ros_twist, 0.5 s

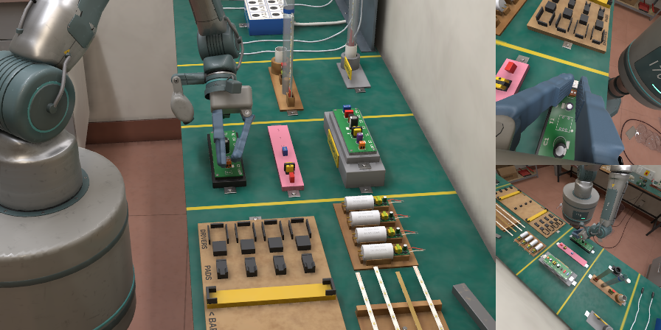R 412 -68 859, -46 -54 -70, -76 65 0, 10. Camera -552 -1065 1734, 60 59 -54, 69 -72 0

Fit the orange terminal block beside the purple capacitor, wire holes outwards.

twist: {linear: {x: 0.000, y: 0.000, z: -0.009}, angular: {x: 0.02, y: 0.02, z: -0.01}}
gripper: {position: 0.006}
